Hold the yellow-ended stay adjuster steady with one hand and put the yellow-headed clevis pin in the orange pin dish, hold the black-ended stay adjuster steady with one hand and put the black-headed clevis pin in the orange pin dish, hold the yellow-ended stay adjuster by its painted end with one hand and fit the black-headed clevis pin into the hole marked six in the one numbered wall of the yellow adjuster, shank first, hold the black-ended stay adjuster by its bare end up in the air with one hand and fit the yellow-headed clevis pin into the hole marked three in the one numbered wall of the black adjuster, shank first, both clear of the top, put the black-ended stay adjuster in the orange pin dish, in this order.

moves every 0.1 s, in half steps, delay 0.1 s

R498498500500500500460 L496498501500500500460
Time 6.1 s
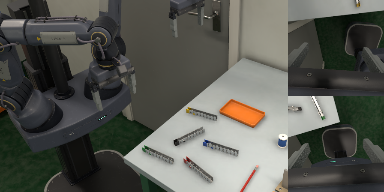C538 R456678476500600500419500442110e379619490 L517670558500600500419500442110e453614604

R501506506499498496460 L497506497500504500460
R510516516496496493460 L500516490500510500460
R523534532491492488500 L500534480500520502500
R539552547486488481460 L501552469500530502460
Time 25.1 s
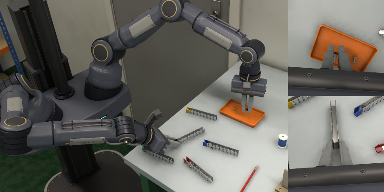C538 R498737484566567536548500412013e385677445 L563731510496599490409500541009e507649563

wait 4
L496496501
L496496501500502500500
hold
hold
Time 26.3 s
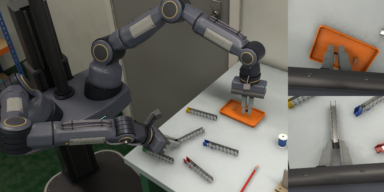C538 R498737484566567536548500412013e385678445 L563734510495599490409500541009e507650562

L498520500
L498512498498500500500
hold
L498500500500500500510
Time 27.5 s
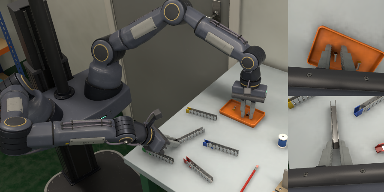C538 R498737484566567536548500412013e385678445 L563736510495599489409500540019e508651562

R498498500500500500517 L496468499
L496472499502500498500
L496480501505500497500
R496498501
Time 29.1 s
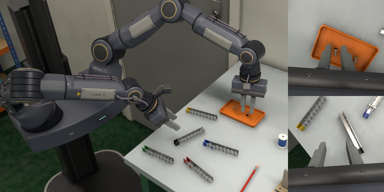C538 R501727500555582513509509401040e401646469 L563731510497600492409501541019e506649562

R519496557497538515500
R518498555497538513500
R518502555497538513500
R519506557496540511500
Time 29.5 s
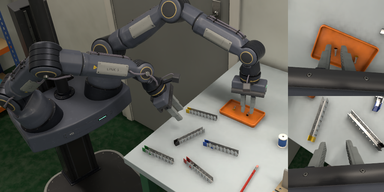C538 R505727512548588496481506402040e412641488 L563731510497600492409501541019e506649562

R518508555496540509500
R516508554495538507500
R515510552495534505500
R510508537495526503500
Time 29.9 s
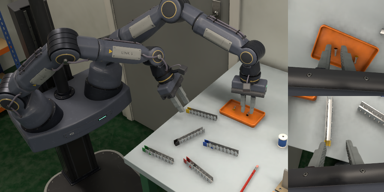C538 R509729523540590482455502411040e421643506 L563731510497600492409501541019e506649561

R505504523496516501500
R501500512498508500500
hold
hold
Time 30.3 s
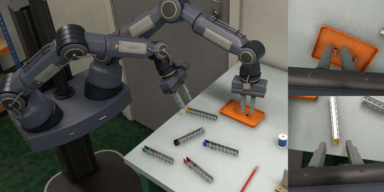C538 R510730527537590477448500415040e423644511 L563731510497600492409501541019e506649561

hold
hold
hold
R497498497
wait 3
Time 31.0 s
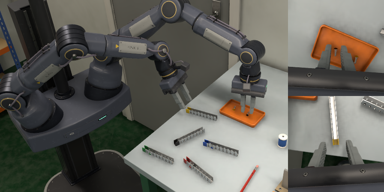C538 R510730526537590477448500415040e423644511 L563731510497600492409501541019e506649561

R498506500500500500486 L496504501
R500514500 L496512501
R503524497500498498500 L497518503500502502500
R507530496 L498522502
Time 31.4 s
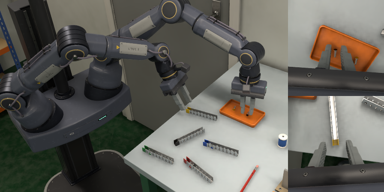C538 R511733526537590477448500414039e424646511 L563733510497600492409500542019e507650561

R507528496 L498520500
R505518497502500500500 L496516501
R502508498 L496508501
hold
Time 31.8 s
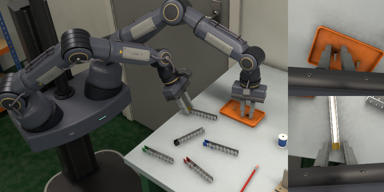C538 R512737525538590478449500414026e426648511 L563737510496600492409499542019e508652561

R498498500
R498498500500500500474 L498498500500500498481
hold
hold
hold
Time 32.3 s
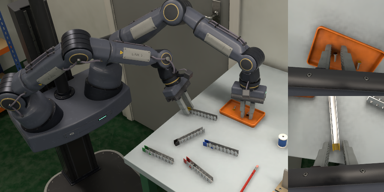C538 R513737525538590478449500414024e426649511 L563737510497600492409500542019e508651561

hold
hold
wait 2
L498492500
L496484501
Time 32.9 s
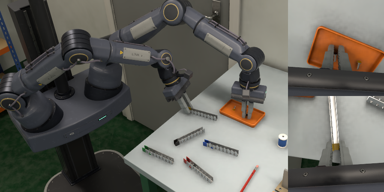C538 R513737525538590478449500414013e426649511 L563737510497600492409500542008e508651561

L492472500
L483464498502500500500
L460462494504502499500
L433466492506504499500
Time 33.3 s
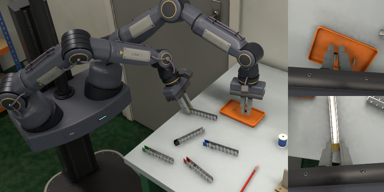C538 R513737525538590478449500414013e426649511 L559731509497600493409500542008e505647562

L408474489507506496500
L395484488507508496500
L386494486507508496500
L391504489507508496500e467468501
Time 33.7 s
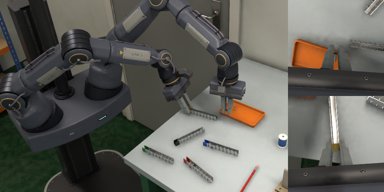C538 R513737525537590478449500414013e426649511 L539727507500600498412500547008e495635563

L401516489508506498500
L423526492506504499500
L454534498504502499500
L478538503502502500500
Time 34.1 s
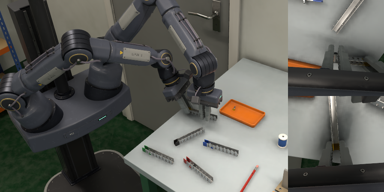C538 R513737525538590478449500414013e426649511 L523733505501600503413500550008e491632562

L493532504
L497522503
L498510502
hold
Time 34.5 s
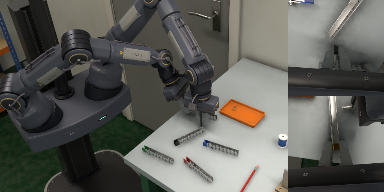C538 R513737525538590478449500414013e426649511 L523738505501600503414499550008e493634560

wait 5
L498498502
L501498506500500498500
L502498510
L503498512
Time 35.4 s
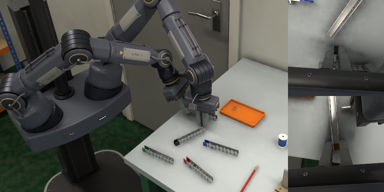C538 R513737525538590478449500414013e426649511 L523738506502600503414500550008e493633561

L505498511
L505498511
L502498508
L499498504
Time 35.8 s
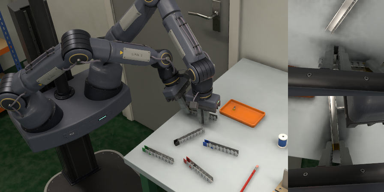C538 R513737525538590478449500414013e426649511 L525738508502600503414500550008e493633562

hold
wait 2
L498498502500502500500
L501498504
L502498508
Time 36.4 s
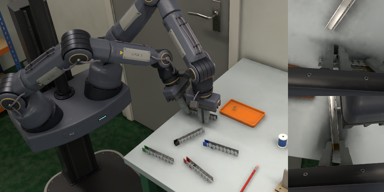C538 R513737525538590478449500414013e426649511 L525738509502600503414500551008e493633563

L504498509500500498500
L505498511
L505498511
L502498510
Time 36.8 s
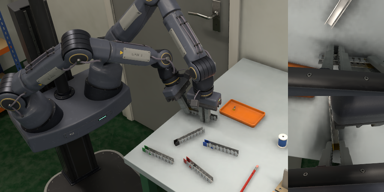C538 R513737525538590478449500414013e426649511 L526738511502600503414501551008e493633564

L501498506
hold
hold
hold
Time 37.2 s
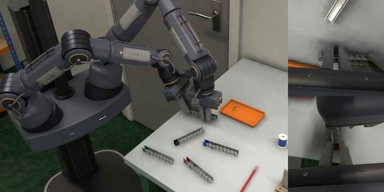C538 R513737525538590478449500414013e426649511 L527738512502600503414500551008e493633564

L498498500500500500510
hold
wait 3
L496498501
R496498499500500500516 L495494497
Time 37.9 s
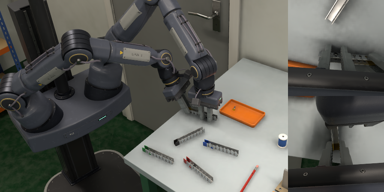C538 R513737525538590478449500414013e426649511 L527738512502600503414500551018e493633564

L492488493
L492476490
L494464489
R497490503 L503462493
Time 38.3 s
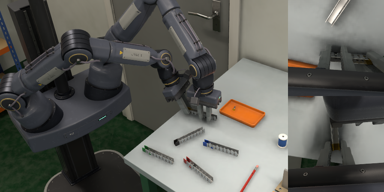C538 R512737525538590478449500414029e426649510 L526734510502600503414500551018e491631565

R491476506500502500500 L513468501498498500500
R489464505503508497511e488484492 L522474507496496501500
R489460498509516496500 L527480511497496503500
R495466487518528496500 L529488512498496502500
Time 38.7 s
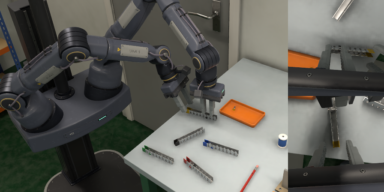C538 R511731525538590479444504417040e423645509 L530728511501600501413500549018e491631567

R500476480523538495500 L531492512496496501500
R505484474527546494500 L534494513496496501500
R506488472528550496500 L532496514496496501500
R506490470530552496500 L532498514497496503500
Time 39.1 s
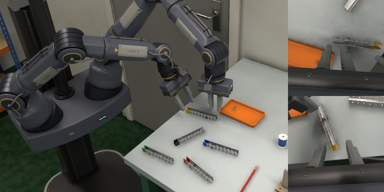C538 R512728520535592484422519440040e422645506 L537727513500600498412501547018e494632569

R506494472530552496500 L534498513497496503500
R506494472528552496500 L534500513496496501500
R506498470528552498500 L532502514496496501500
R506498472527552500500 L532506514496496501500
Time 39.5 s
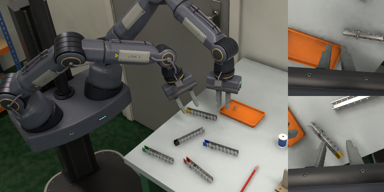C538 R514727514532594491407530479040e422646502 L544728516498600496410500544018e496635570

R506500472527552500500 L532508514497496503500
R506500472527552500500e507520478 L529510512
R506498470527554502500 L525508511498496500500
R504498471526552505500 L516506507
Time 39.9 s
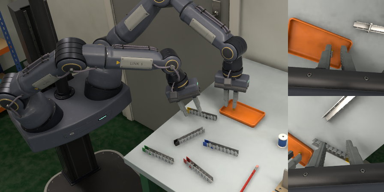C538 R516727508529596498406528520040e424650498 L551730518497600494409500542018e500638570

R506500472526552505500 L510502506498498500500
R506502472526554505500 L503500503
R506506472524554505500 L500498500
R506508472522554506500
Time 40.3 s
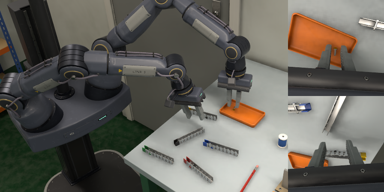C538 R518728502525597505421518559040e426655496 L553731519496600493409500541018e501639570

R506508472522552507500
R505508474522548507500
R504506479518540506500
R501504485511528506500
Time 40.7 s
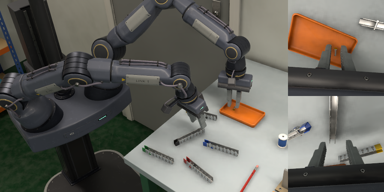C538 R519730497523597511446503584040e428660494 L553731519496600493409500541018e501639570

R498502492507516503500
hold
hold
hold
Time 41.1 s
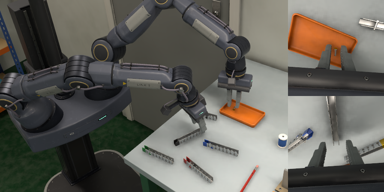C538 R520730496522597513452500588040e429662494 L553731519496600493409500541018e501639570

R498498500
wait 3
R498506502500500500486 L496504501
R500514502 L496512501
R503524503 L498520500
R503530503 L498522500
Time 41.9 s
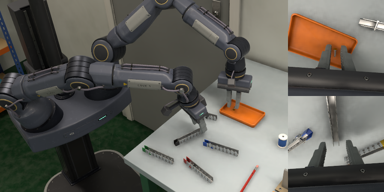C538 R520732496522597513452500588040e430664494 L553733519496600493409500541018e501640570

R503526503 L496518501
R500516502 L496514501
R498508502 L498510500
hold
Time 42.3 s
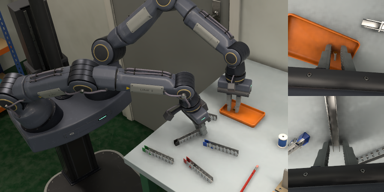C538 R521737497522597513452499588026e431666495 L552737519496600493409500541018e502641569

L498500500
R498498500500502498474 L498498500500500498482
hold
hold
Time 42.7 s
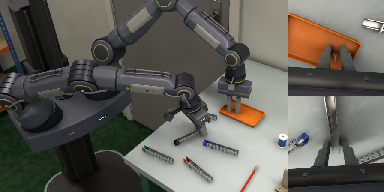C538 R521738497523597512453500588024e431666495 L553737519497600493409500541018e502641569

hold
R496498501
hold
hold
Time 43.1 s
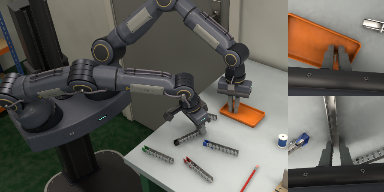C538 R521738497523597512453500588014e431666495 L553737519497600493409500541009e502641569

hold
R496490501 L496492501
R496482501 L496484501
R496470501500498500500 L494474499
R496464499498494500500 L491468498498502500500
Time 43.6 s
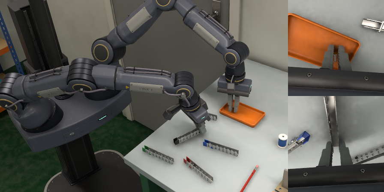C538 R521735497523597513452500588014e430665495 L552735519497600493409500541009e501640570

R489462496498484502500 L480468494496508501500
R482466494497470503500 L470472492497514503500
R475474487495452503500 L458478487497520503500
R468482484492440502500 L451482484495524503500
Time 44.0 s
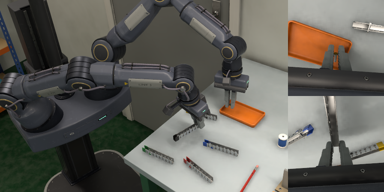C538 R518728495518597514435501576014e429663494 L547729517495599491413500549009e499637572

R466488483492436502500 L449486482492524502500
R466486483490434502500 L450486484492524502500
R466488483490432502500e493504485 L450486484492524502500
R465488481490430500500 L448484485492526502500
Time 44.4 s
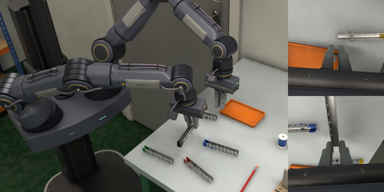C538 R512726491510598515407504538014e428662491 L537727514492599487423502564009e496633574

R465492481491430498500 L446486485492526502500
R468494483491432498500 L446488487492524502500
R469498482491432498500 L446494489492524502500
R472498484491430496500 L445496490492524502500
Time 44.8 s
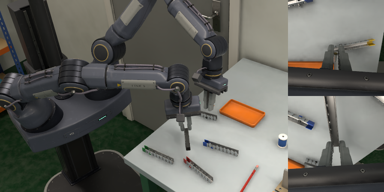C538 R506725487505599512401507488014e425660487 L526725511488598483436505577009e493630577

R472498484492432493500 L443498490492524500500
R472498484494432493500 L443498492492524500500
R472498484494430493500 L443496492490524500500
R472498484496430491500e474492467 L443498494490524500500
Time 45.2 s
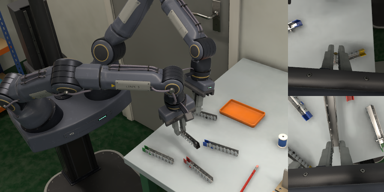C538 R501725484504599510419509442014e420656483 L515725509485597479450510586009e490628580

R472498486496432491500e474494465 L445498493490524500500
R472496484498432490500 L443498492490524500500
R474496485498432492500 L443496492490524500500
R474498485500432492500 L441496492489524498500
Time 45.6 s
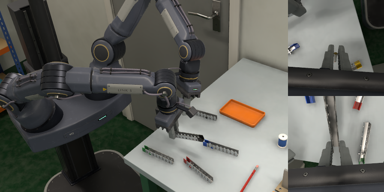C538 R496725480506599511457512411014e414655476 L504725507481595475466517592009e488626582

R475498487502430491500 L441498492489524498500
R475498487504432489500 L445496490489522498500
R477496489504432491500 L448492487489522498500
R477496491504430491500 L448488485489524498500
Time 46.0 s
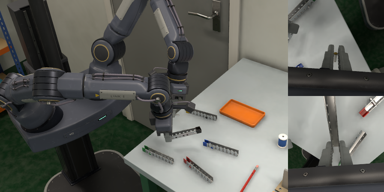C538 R491725478506599516506516401014e410655470 L493724505478593472482525595009e486625584

R477496491505432493500 L452480478489524498500
R476498491507432492500 L455474473489522498500
R477496491507434494500e496526480 L459472472489522498500
R476496491507432494500 L459470472487522497500
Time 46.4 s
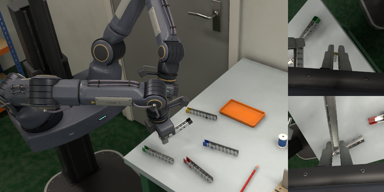C538 R487724476501598522552518417014e408659466 L484720500474591469498532595009e485625583

R476496491507432496500 L459470470487522497500
R476496491510432498500 L459470470487522497500
R477498491508438498500 L463474473489520496500
R480498492508444498500 L470480474489518496500
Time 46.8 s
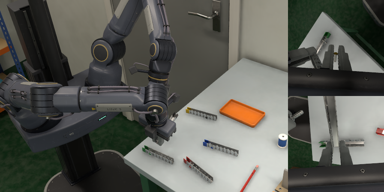C538 R482724474491596527585521452014e409663464 L476714493472589465514540591009e485624583

R484496493506462499500 L483492477493514497500
R489498496504478499500 L496502482496508499500
R494498499500490500500 L503506487
R496498501500496500500 L505506493
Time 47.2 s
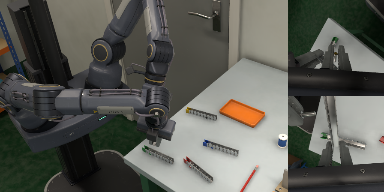C538 R480724472487595527593522470014e410664464 L475714489470588464520543588009e487626580

R498498502 L503504497
hold
hold
hold
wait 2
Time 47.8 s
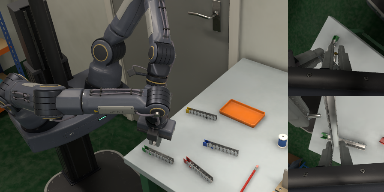C538 R480724473487595527593522470014e410665464 L475714489470588464520543588009e488626580

hold
L500498500
L504498499502500498500
L508500498
L510502498
L510502498
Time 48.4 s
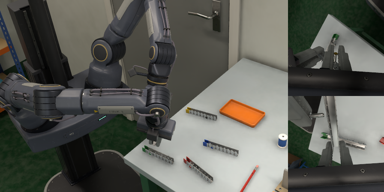C538 R480724473487595527593522470014e410665464 L477715488471589464521542588009e488627579

L507500496
L505500497
hold
hold
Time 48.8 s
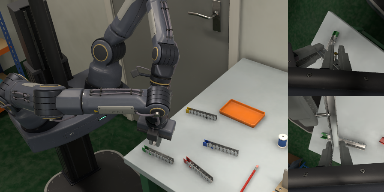C538 R480724473486595527593522470014e410665464 L479715488471589464520542588009e489627578

hold
L500498500500498498500
L502500500
L505502497498498498500
L509502496
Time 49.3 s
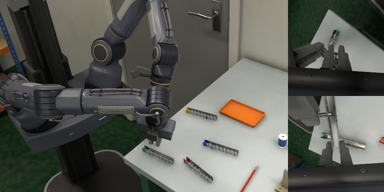C538 R480724473487595527593522470014e410665464 L480715487472589463520543588009e489627578

L510502498
L510500498
L506500499
L504500499
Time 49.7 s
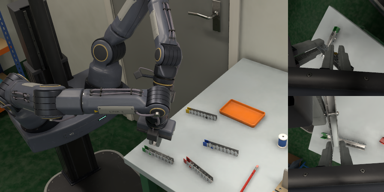C538 R480724473487595527593522470014e410665464 L482716487472589463520543588009e490628578

hold
L498498500
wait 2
L498498500500500500510
hold
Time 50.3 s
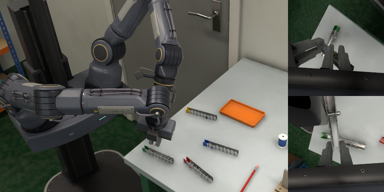C538 R480724473487595527593522470014e410665464 L482716487472589463520543588009e490628578

hold
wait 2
L496500501
L495496503
L493488508
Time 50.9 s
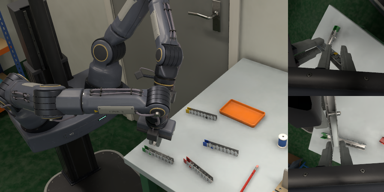C538 R480724473486595527593522470014e410665464 L482716487472589463519543588019e490628578

L495476513502498500517
L498466519504494501500
L504466520507486505500
L513474520514476509500
